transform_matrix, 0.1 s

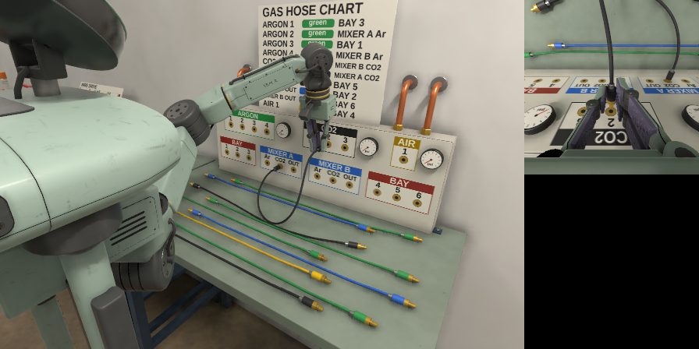R 804 -55 214, 21 0 -98, 0 100 0, 15. Base. Camera -8 -458 519, 73 55 -41, 60 -80 -1
matrix: -0.977 -0.003 0.214 0.804 -0.003 1.000 0.004 -0.055 -0.214 0.003 -0.977 0.214; gripper: 0.015
base: 0.000 0.000 0.000

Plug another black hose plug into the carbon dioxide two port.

matrix: -0.977 -0.003 0.213 0.807 -0.002 1.000 0.004 -0.055 -0.213 0.003 -0.977 0.214; gripper: 0.000
